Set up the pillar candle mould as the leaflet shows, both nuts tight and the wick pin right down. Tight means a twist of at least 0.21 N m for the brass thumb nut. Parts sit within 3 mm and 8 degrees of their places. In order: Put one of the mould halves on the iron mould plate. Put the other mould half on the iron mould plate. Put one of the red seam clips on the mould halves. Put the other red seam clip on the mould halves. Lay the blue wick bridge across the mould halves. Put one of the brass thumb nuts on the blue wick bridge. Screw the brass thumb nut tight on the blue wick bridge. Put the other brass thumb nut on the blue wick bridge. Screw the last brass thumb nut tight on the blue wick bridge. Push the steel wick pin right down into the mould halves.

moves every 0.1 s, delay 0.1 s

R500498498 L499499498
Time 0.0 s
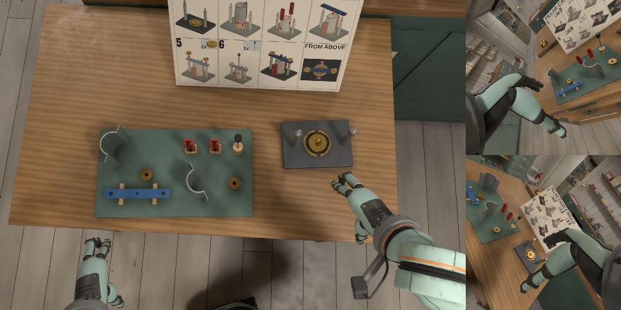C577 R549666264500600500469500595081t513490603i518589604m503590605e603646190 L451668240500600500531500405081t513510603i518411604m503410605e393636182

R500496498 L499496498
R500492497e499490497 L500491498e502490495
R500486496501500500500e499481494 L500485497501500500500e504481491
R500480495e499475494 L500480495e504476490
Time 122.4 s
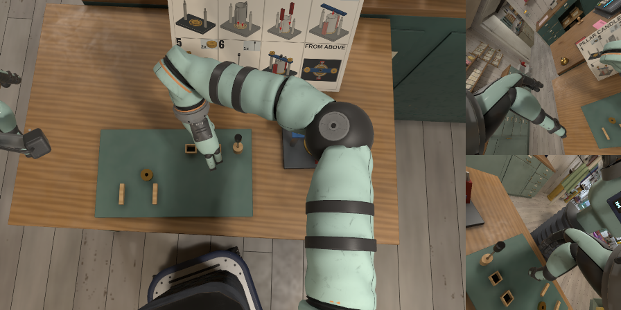C577 R487699299500600500537500407040t512513604i520565605m505565605e534629286 L433619291500600500532500405081t513510603i518411604m503410605e384580219

R456509490500457500500
R457519490501457500500
R458533491501457501500
R459546492501458501500
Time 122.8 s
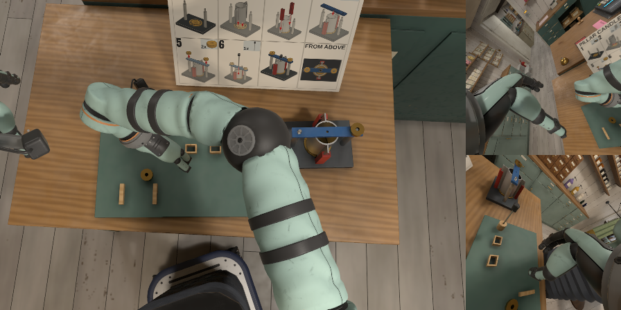C577 R467703295501600499587499450040t512513604i520565605m505565605e506628282 L433619291500600500532500405081t513510603i518411604m503410605e384580219

R465549493501464501500
R472545494501471501500
R481533496501480502500
R490521497501489502500
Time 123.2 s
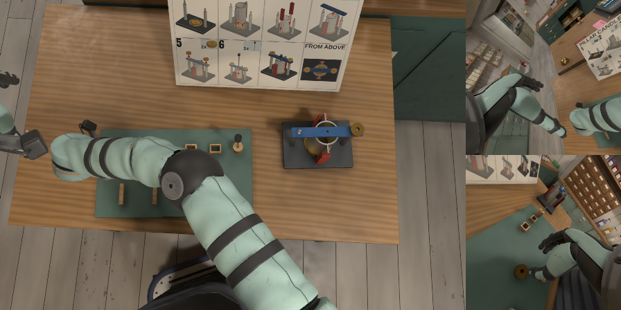C577 R451724293501600499600499504040t512513604i520565605m505565605e485642271 L432619291500600500532500405081t513510603i518411604m503410605e384580219

R497511498501495501500
hold
R502500500500500501500
hold
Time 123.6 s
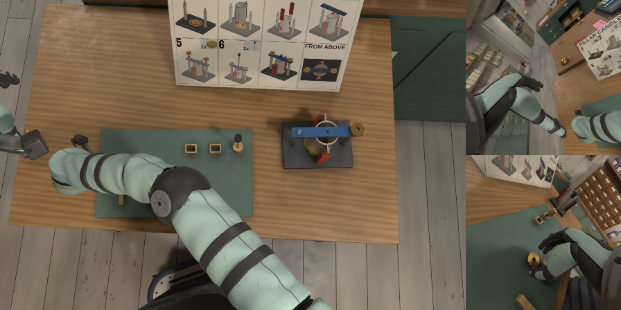C577 R448730292500600500599500515040t512513604i520565605m505565605e482646268 L433619291500600500532500405081t513510603i518411604m503410605e384580219

hold
hold
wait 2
R504499499
hold
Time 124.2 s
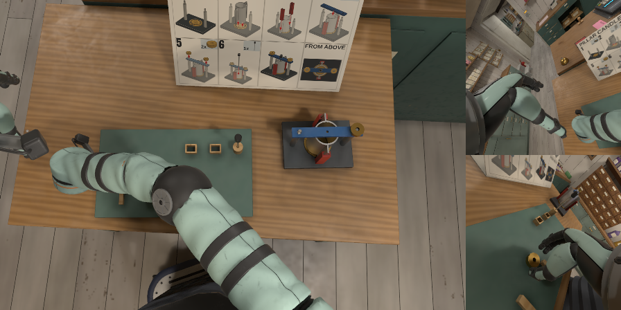C577 R448730292500600500599500514040t512513604i520565605m505565605e483646268 L433619291500600500532500405081t513510603i518411604m503410605e384580219

hold
hold
R502503499
R503508499
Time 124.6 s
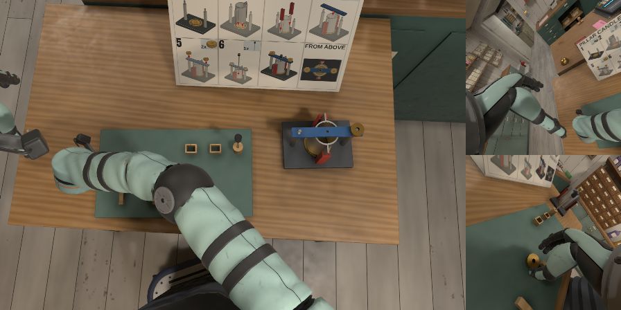C577 R449730292500600500599500514040t512513604i520565605m505565605e483646268 L433619291500600500532500405081t513510603i518411604m503410605e384580219

R502509499
R501506500
R501504499
R501503499e501507500
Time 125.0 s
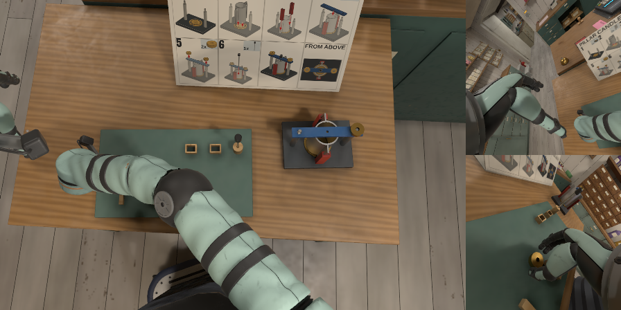C577 R449734293500600500599500514040t512513604i520565605m505565605e483650267 L433619291500600500532500405081t513510603i518411604m503410605e384580219

Re502506501
hold
hold
Rt500503500i500497500m500497500
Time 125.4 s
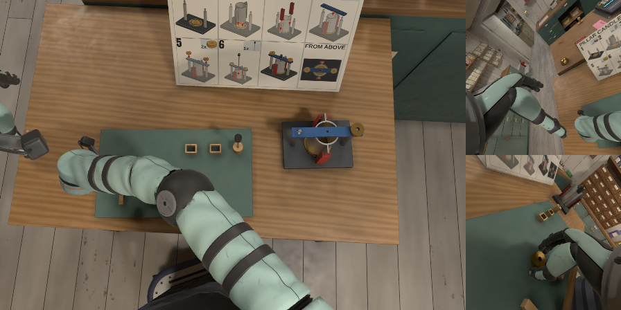C577 R449735293500600500599500514040t512513604i520565605m505565605e483651267 L433619291500600500532500405081t513510603i518411604m503410605e384580218

Rt500508500i500495500m500492500
Rt500510500i500495500m500495500
Rt500504500i500495500m500495500
Rt500503500i500495500m500496500
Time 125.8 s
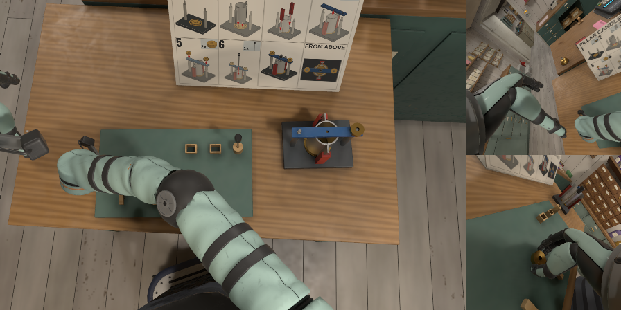C577 R449735293500600500599500514027t512520604i520560605m505560605e483651267 L433619291500600500532500405081t513510603i518411604m503410605e384580218

Rt501500500i500499500m500499500
Rt501505499i500499499m500498499
Rt501509498i500498499m500497498
Ri500497499
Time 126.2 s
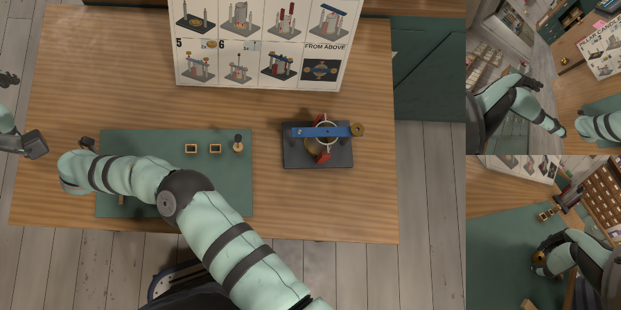C577 R449735293500600500599500514025t513520604i520558605m505558605e483651267 L433619291500600500532500405081t513510603i518411604m503410605e384580219

Rt500509498i500495499m500495499
hold
hold
R502493499
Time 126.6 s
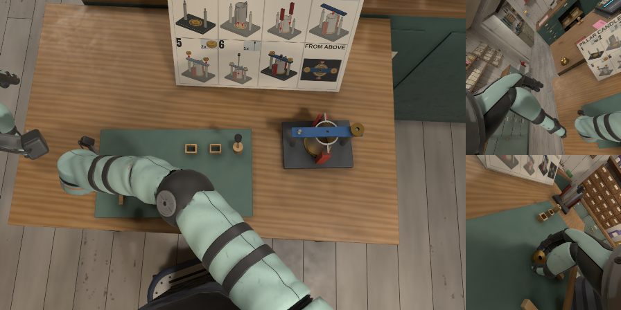C577 R449735293500600500599500514023t513522604i520557605m505558605e483651267 L433619291500600500532500405081t513510603i518411604m503410605e384580218

R503485501
R509474505500498500500
R517464510500496500500t501510498m500494498
R529453517500493500500t501512497i499495499
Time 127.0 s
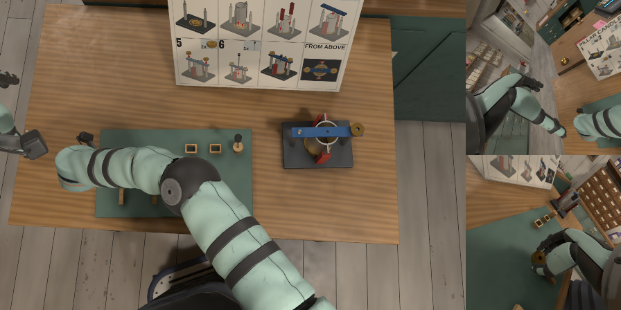C577 R453725295500600501598500517023t513521604i520557605m505558605e489641273 L432619291501600500532500405081t513510603i518411604m503410605e384580218

R541446523499491500500m500493498
R552449526499488499500t501513497i499494499
R560457527500486499500
R564469524500486499500
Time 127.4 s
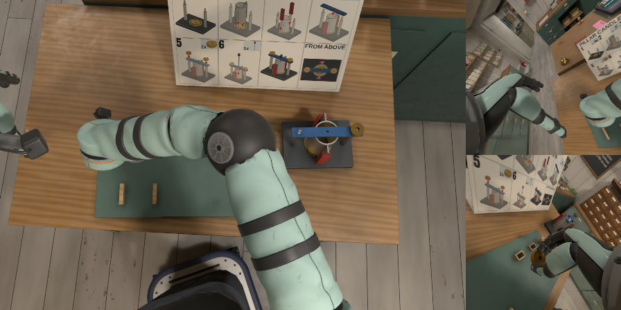C577 R470706305499600501595500532023t513522604i520557605m506558605e504623281 L433619291500600500532500405081t513510603i518411604m503410605e384580218

R565480519499486499500e561476505
R566490515499486499500e561483500
R567497511500486499500e559487495
R567499505500485499500
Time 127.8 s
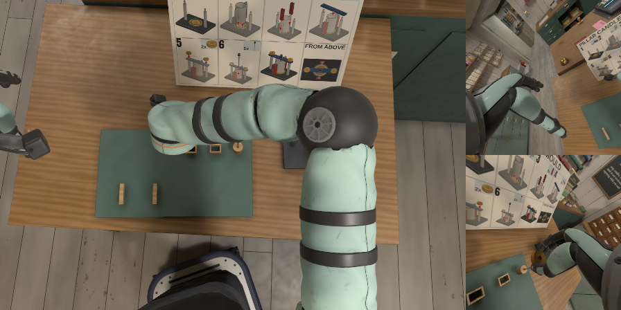C577 R499699313499600500585500552023t513522604i520557605m506558605e531610283 L433619291500600500532500405081t513510603i518411604m503410605e384580218

R566498501500486499500
R561498496500487499500
R554499493500489500500
R541502493500492500500e541504480
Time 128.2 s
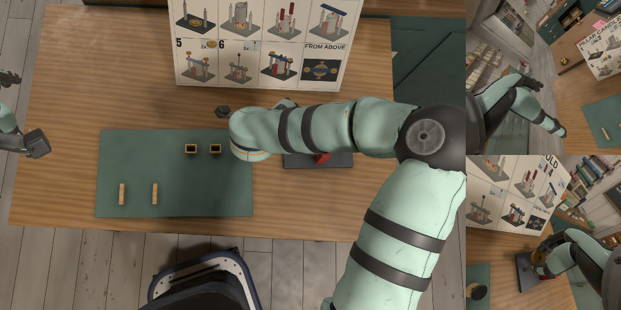C577 R528699313499600500572500569023t513522604i520557605m506558605e558605276 L433619291500600500532500405081t513510603i518411604m503410605e384580218

R528504494500495499500e529510486
R514504497500497499500e515508493
R504502499
R500501499
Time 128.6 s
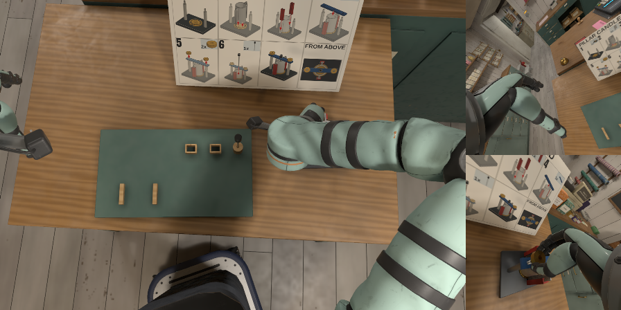C577 R538702311500600500567500574023t513522604i520557605m506558605e572608269 L433619291500600500532500405081t513510603i518411604m503410605e384581219

hold
R500498498
hold
hold
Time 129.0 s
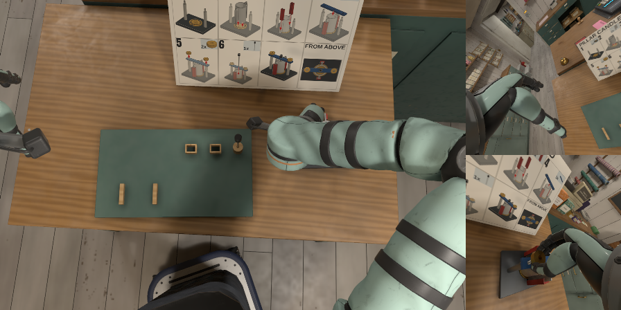C577 R538702312500600500567500574023t513522604i520557605m506558605e572608269 L433619291500600500532500405081t513510603i518411604m503410605e384581219

hold
hold
hold
R498498499
R497497498
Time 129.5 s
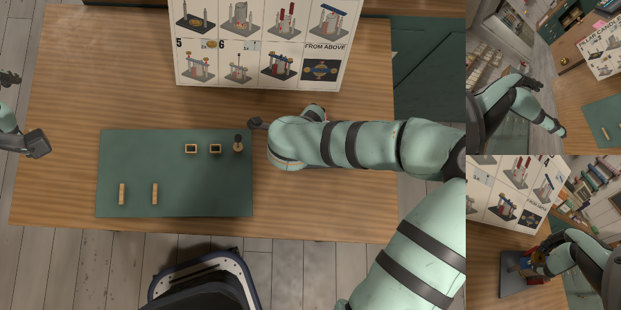C577 R539702312500600500567500574023t513522604i520557605m506558605e572608269 L433619291500600500532500405081t513510603i518411604m503410605e384581219

hold
hold
R498501498500500499500
R496502498499500498500
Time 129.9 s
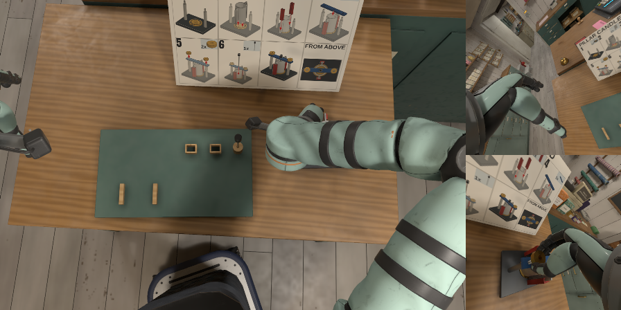C577 R538702311500600500567500574023t513522604i520557605m506558605e572608269 L433619291500600500532500405081t513510603i518411604m503410605e384581219

R497502498499500498500
R498502499
R499502499
R500501498t502512497m500492497
